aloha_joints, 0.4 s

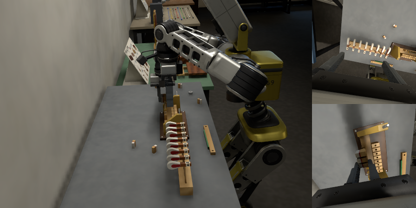R joints 109 30 -104 117 -77 79 -6, 355 -72 918, 0 0 -100, -100 0 0, 24. L joints 149 65 -116 111 -57 108 -134, 331 300 1103, 0 0 -100, 0 -100 0, 110. Torso joints 339. Base. Camera 341 1230 1522, 3 -90 -43, -100 -1 -6
[2.599, 1.127, -2.017, 1.941, -1.002, 1.888, -2.332, 1.00, 1.905, 0.516, -1.810, 2.039, -1.343, 1.380, -0.105, 0.22, 0.339, 0.000, 0.000, 0.000]

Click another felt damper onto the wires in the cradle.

[2.600, 1.125, -2.016, 1.939, -1.001, 1.889, -2.332, 1.00, 1.904, 0.516, -1.811, 2.041, -1.346, 1.379, -0.103, 0.44, 0.339, 0.000, 0.000, 0.000]
